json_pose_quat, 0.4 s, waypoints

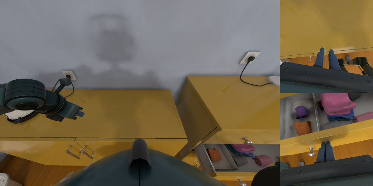R 149 -646 137, 63 -1 -78, -1 -100 0, 2. L 354 272 449, 38 -1 -93, -31 -94 -12, 15. Base. Head 0 43. Camera 112 0 800, 73 0 -68, 0 -100 0
{"right": {"position": [0.149, -0.646, 0.137], "rotation": [0.003, 0.943, -0.004, 0.333], "gripper": 0.002}, "left": {"position": [0.354, 0.272, 0.449], "rotation": [0.030, -0.967, 0.168, -0.190], "gripper": 0.015}, "base": [0.000, 0.000, 0.000], "head": [-0.001, 0.752]}

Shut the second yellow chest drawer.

{"right": {"position": [0.199, -0.646, 0.137], "rotation": [0.003, 0.926, -0.004, 0.378], "gripper": 0.006}, "left": {"position": [0.356, 0.271, 0.450]}, "head": [0.000, 0.752]}
